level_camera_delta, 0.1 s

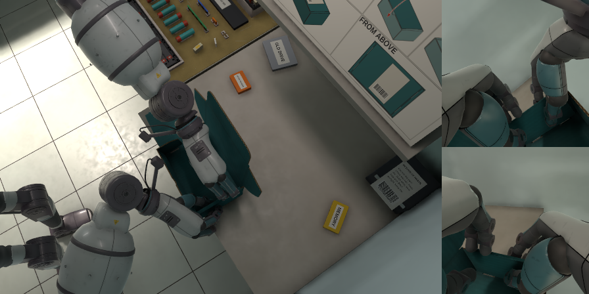R -82 896 145, 49 81 32, 55 0 -83, 3, tips 25 45 153, 35 68 154, 6 68 153. L -50 849 196, 31 92 -23, -48 36 80, 21, tips 21 -38 153, 30 -79 155, 6 -78 154. Base. Camera 934, -6 94 33, 100 6 0

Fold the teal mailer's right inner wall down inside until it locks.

R501503501500500500497t497533485i494480491m500490495 L500511501500500500501t500500500i500501500m500500500 B500500500
